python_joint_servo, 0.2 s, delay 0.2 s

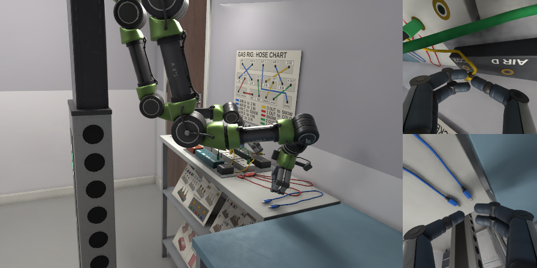R joints 29 6 93 35 -111 103, 414 -361 909, -30 1 -95, -44 -89 13, 16, tips 0 -17 129, 12 15 130, -12 16 131. L joints -22 7 85 -25 -58 -71, 614 2 912, 45 -52 -73, 48 83 -30, 2, tips 0 10 130, 12 -12 131, -12 -6 130. Torso joints 744. Base. Camera -215 -1118 1334, 41 88 -24, 91 -42 3
right.servo_j([0.509, 0.103, 1.621, 0.609, -1.935, 1.798])
right.gripper.move(0.016)
right.move_thumb(0.000, -0.017, 0.129)
right.move_index(0.012, 0.015, 0.130)
right.move_middle(-0.012, 0.016, 0.131)
left.servo_j([-0.381, 0.126, 1.486, -0.442, -1.016, -1.239])
left.gripper.move(0.002)
left.move_thumb(0.000, 0.010, 0.130)
left.move_index(0.012, -0.012, 0.131)
left.move_middle(-0.012, -0.006, 0.130)
torso.move(0.744)
base.move(0.000, 0.000, 0.000)

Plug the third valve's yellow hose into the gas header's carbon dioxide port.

right.move_thumb(0.000, -0.016, 0.129)
right.move_index(0.012, 0.015, 0.131)
right.move_middle(-0.012, 0.015, 0.131)
left.servo_j([-0.328, 0.100, 1.647, -0.264, -1.211, -1.136])
left.gripper.move(0.000)
left.move_thumb(0.000, 0.002, 0.125)
left.move_index(0.012, -0.003, 0.126)
left.move_middle(-0.012, -0.002, 0.127)
